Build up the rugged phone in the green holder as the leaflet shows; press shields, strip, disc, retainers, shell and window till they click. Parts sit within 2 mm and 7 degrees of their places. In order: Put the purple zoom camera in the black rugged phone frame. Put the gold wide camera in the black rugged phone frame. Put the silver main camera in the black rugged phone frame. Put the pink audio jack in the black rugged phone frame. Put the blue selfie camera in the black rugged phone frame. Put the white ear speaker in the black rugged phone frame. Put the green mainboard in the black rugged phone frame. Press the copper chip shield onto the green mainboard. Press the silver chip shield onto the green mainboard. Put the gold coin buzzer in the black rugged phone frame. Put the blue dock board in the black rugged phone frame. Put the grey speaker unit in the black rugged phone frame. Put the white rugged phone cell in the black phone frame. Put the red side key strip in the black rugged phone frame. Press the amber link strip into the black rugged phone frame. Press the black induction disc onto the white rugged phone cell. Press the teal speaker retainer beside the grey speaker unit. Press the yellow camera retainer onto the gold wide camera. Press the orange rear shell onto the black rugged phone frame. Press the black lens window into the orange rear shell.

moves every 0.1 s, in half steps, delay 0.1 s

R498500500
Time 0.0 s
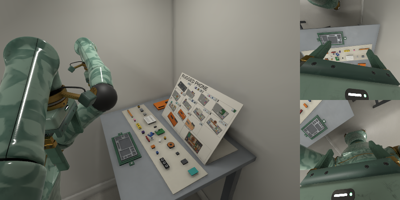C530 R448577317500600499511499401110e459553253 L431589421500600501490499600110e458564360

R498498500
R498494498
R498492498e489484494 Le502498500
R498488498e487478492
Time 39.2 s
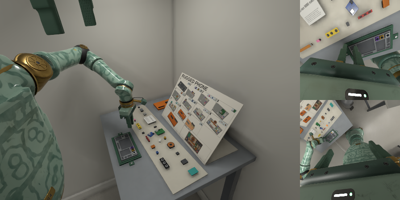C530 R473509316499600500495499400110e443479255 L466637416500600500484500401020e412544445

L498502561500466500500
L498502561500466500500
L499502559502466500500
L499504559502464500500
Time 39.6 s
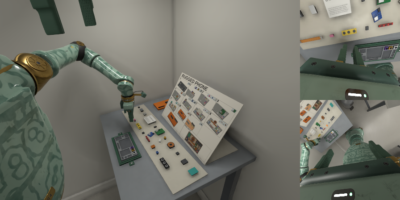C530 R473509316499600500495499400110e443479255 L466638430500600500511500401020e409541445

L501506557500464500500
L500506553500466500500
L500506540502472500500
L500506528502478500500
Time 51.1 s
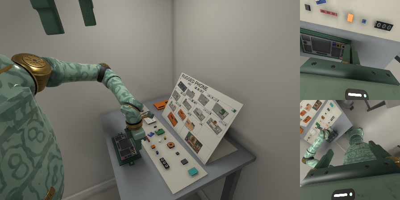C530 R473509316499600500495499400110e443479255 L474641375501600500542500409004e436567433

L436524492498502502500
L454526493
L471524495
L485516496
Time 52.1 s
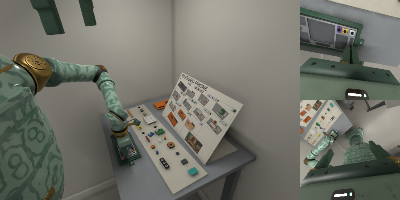C530 R473509316499600499495499400110e443479255 L463647373500600500541500409004e432569434

L543470503
L558472505500498500500
L570480505500496500500
L578488508502496500500
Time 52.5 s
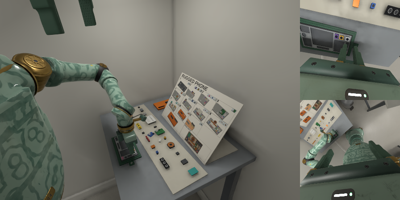C530 R473509316499600499495499400110e443479255 L474641374500600500542500409020e437567432

L583492511
L585494511500498500500
L572498509500496500500
L556500507
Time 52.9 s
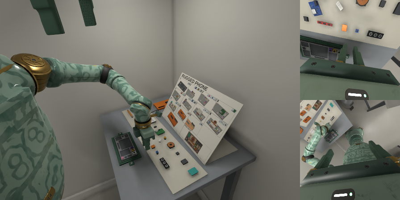C530 R473510316499600499495499400110e443479255 L492640376499600500544500410020e445568426

L539502506
L525504504500498498500
L512502502
hold
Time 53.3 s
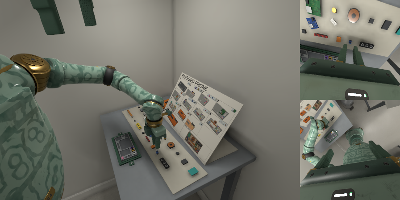C530 R473510316499600499495499400110e443479255 L500641377500600500545500411020e448569424

hold
hold
L498516498
L500532498
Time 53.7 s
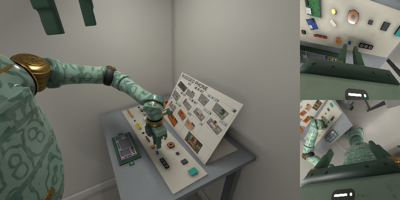C530 R473509316499600500495499400110e443479255 L500642377500600500545500411020e448570424

L500534500
L498530500
L498524500
L500518500
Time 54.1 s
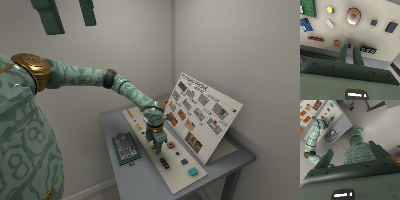C530 R473509316499600499495499400110e443479255 L500649377500600500545500411020e448573422

L500512498
L500508500
hold
L498500500
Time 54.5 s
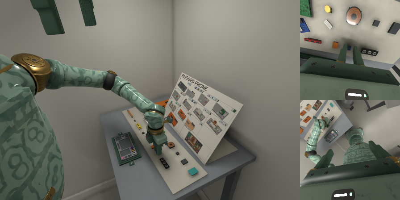C530 R473510316499600499495499400110e443479255 L500651377500600500545500411020e448574421

hold
hold
L500500500500500500493
hold
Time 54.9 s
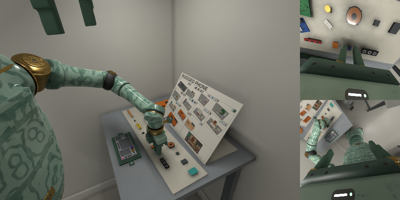C530 R473510316499600499495499400110e443479255 L500651377500600500545500411013e447574421

L500498498500500500496
hold
L500498500500500500497
hold
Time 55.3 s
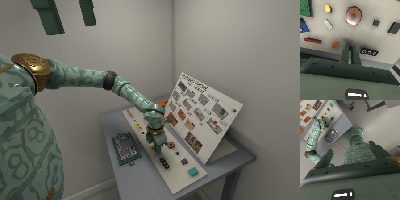C530 R473510316499600499495499400110e443479255 L500651377500600500545500411009e448574421

hold
L498492500
L496484499
L489474498
L477468496
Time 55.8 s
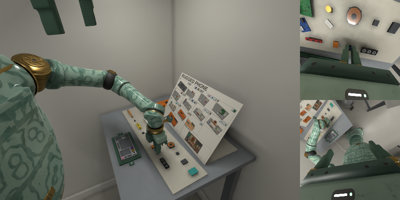C530 R473510316499600499495499400110e443479255 L500649377500600500545500411009e447572423

L457468495500502500500
L438472494
L424478494500504500500
L414486493
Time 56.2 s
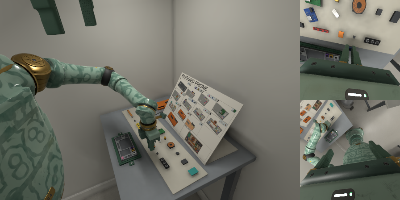C530 R473510316499600500495499400110e443479255 L489642376501600500544500410009e441569429

L410498492500504502500
L412510492
L428520491500502500500
L446524490500502500500
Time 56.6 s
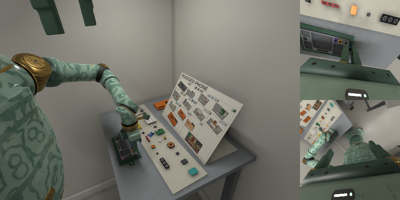C530 R473509316499600500495499400110e443479255 L470643374500600500542500409009e433568433

L463524494498502502500
L479520495
L491510497500502500500
hold
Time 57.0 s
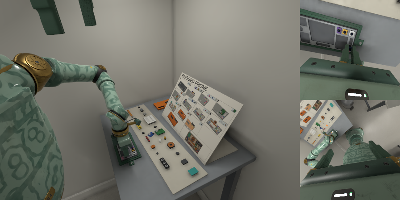C530 R473510316499600500495499400110e443479255 L463648373500600500541500409009e431570434

hold
hold
hold
L500508500
L500514500
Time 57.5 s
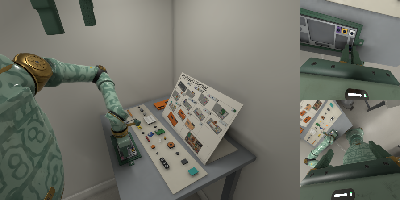C530 R473509316499600499495499400110e443479255 L463649373500600500540500408009e432570433

L498514500
L498512500
L500510500
L500508500
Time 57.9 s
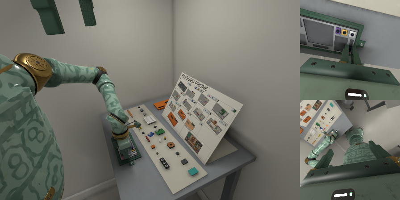C530 R473509316499600499495499400110e443479255 L463651373500600500540500408009e431571433

hold
hold
hold
L500500500
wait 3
L500500500500500500505
hold
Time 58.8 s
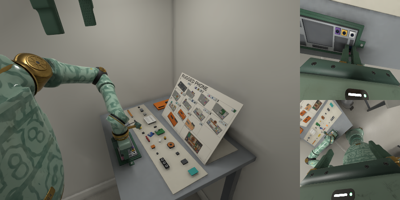C530 R473509316499600500495499400110e443479255 L463652373500600500540500408011e431571433

hold
hold
L500496500
L500490500
L500480502
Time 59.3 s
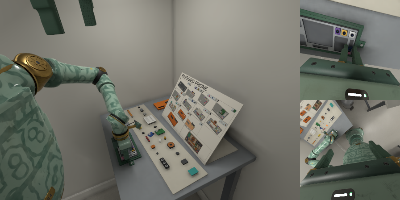C530 R473509316499600499495499400110e443479255 L463651373500600500540500408014e432571433

L507470509500498500500
L514466514500492500500
L519468519500484500500
L524470521500474500500
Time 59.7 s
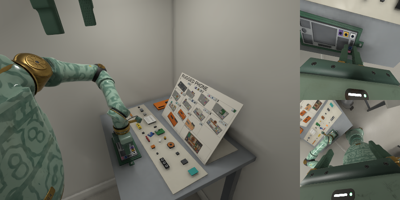C530 R473509316499600499495499400110e443479255 L466644376500600500546500411014e431567435

L530472526500468500500
L539478528500466500500
L547486529502466500500
L553492530502466502500
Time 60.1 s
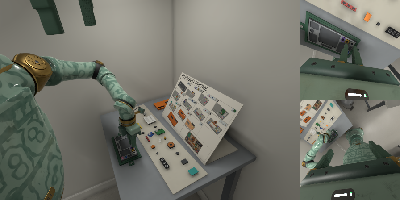C530 R473509316499600499495499400110e443479255 L475639382500600500567500426014e431564436

L557498529500464502500
L562502531500464500500
L564504534502466498500
L564506534502466498500
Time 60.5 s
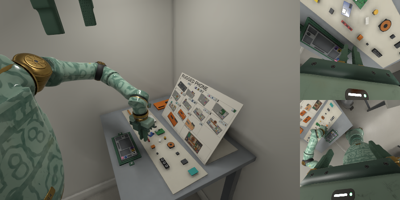C530 R473509316499600499495499400110e443479255 L488639389500600500584500446014e435566434

L564508532500466500500
L559508529500468500500
L548508525502472498500
L533506519502478498500
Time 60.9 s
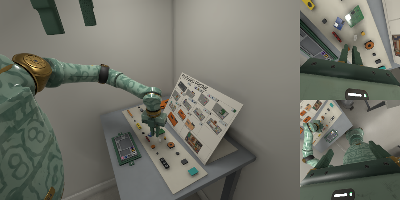C530 R473510316499600499495499400110e443479255 L501641396500600500595500469014e440569430

L518506511500484500500
L509504505500490500500
hold
hold
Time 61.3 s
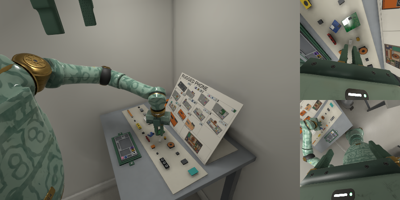C530 R473510316499600499495499400110e443479255 L504642397500600500597500477014e441570428

hold
L498516500500500500505
L498532500500498500500
L500534498
L500530498
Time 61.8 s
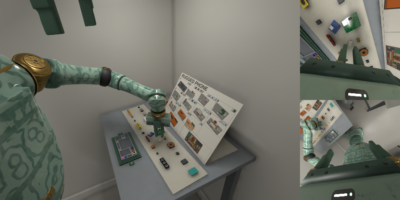C530 R473510316499600499495499400110e443479255 L504647397499600500597500478019e441573427

L500524498
L498518500
L498512500
L500508500
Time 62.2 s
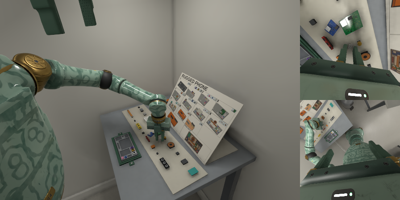C530 R473509316499600499495499400110e443479255 L504652397499600500597500477019e441575426

hold
hold
hold
L500500500500500498493
hold
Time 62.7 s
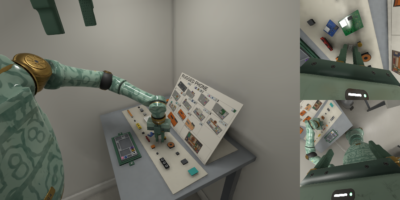C530 R473509316499600499495499400110e443479255 L504653397500600500597500477019e441575426

hold
L498498500500500500496
hold
L500498498500500500497
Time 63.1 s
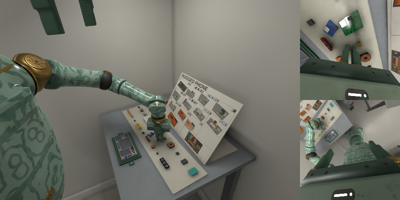C530 R473510316499600499495499400110e443479255 L504653397500600500597499478009e441575426

L500500498
hold
L498496500
L500486500
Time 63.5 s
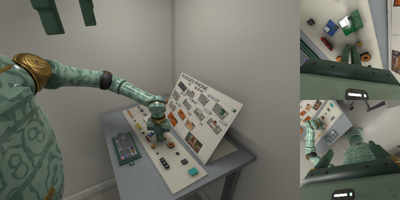C530 R473510316499600499495499400110e443479255 L504653397500600500597500477009e441575426

L496476499
L489466492
L480462487500506500500
L471464480500516502500
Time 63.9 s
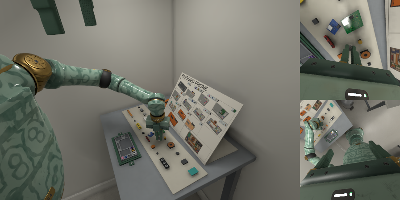C530 R473510316499600499495499400110e443479255 L502647396501600500597499477009e440572428

L462470476500526502500
L453474469500534500500
L448478466500536500500
L446486466500536500500
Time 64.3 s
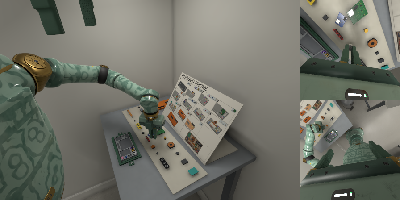C530 R473510316499600499495499400110e443479255 L493641390501600500590500457009e436568432

L446492464500536500500
L444500464500536502500
L446506466498536502500
L446512468498536500500
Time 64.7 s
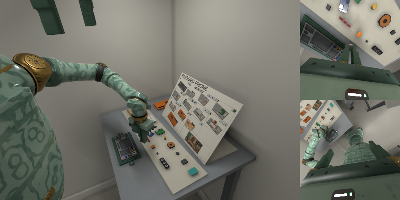C530 R473510316499600499495499400110e443479255 L481640382500600500575500433009e434567434

L447516470500536500500
L449522474500536500500
L458524478498532500500
L469522485500526500500
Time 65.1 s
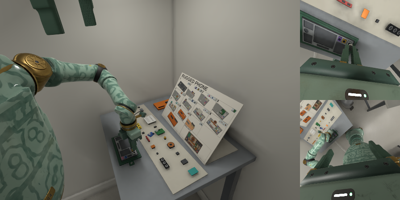C530 R473510316499600499495499400110e443479255 L470644376500600500554500416009e432569434

L480518491500520500500
L489512496500516500500
L495506497
L498502498500502500500
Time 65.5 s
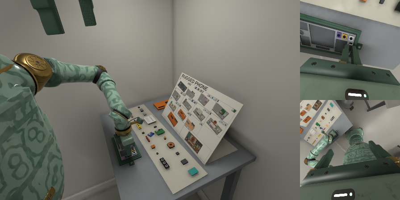C530 R473509316499600499495499400110e443479255 L466648374500600500541500409009e432570433

hold
hold
hold
L502506500
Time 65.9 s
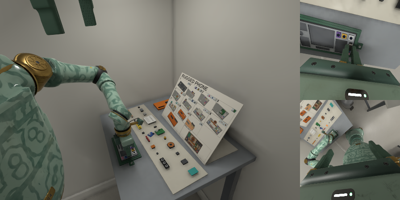C530 R473509316499600499495499400110e443479255 L466648374500600500541500409009e432570433

L502514500
L500514500
L500512500
L500510500
